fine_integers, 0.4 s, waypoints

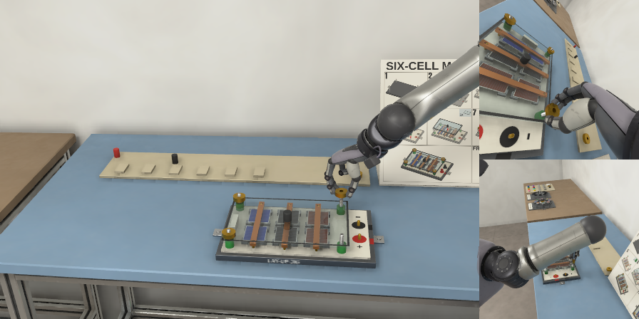R 508 -137 76, 2 4 -100, 99 17 2, 20, tips 13 22 104, 20 55 106, 5 55 105, -8 36 47. Base. Camera -166 706 694, 68 -57 -45, -66 -75 -5
50840,-13749,7581,-20171,-23961,-627,2041,1274,2208,10434,1979,5523,10576,512,5496,10516,-831,3609,4653,0,0,0

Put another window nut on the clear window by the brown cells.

50782,-13753,6339,-20165,-23961,-624,571,1406,3290,10150,1883,4850,10405,508,5078,10380,-829,3613,4646,23,7,1
